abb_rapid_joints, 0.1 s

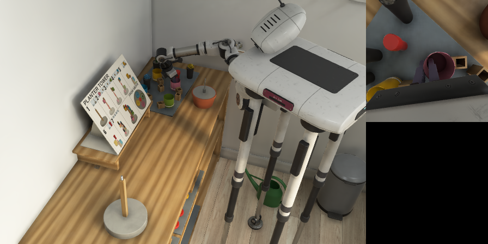R joints 37 101 -107 83 -89 93 145, 808 -51 822, -7 -37 -93, -98 18 0, 10. Torso joints 573. Base. Camera -568 1269 2164, 53 -54 -66, -69 -72 4
MoveAbsJ [36.6,101.2,-106.7,83.4,-89.1,93.0,145.1], vmax, fine, tool0;
g_MoveTo 9.7;
Set_torso [573.5];
Set_base [0.0,0.0,0.0];

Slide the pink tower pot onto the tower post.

g_MoveTo 0.1;
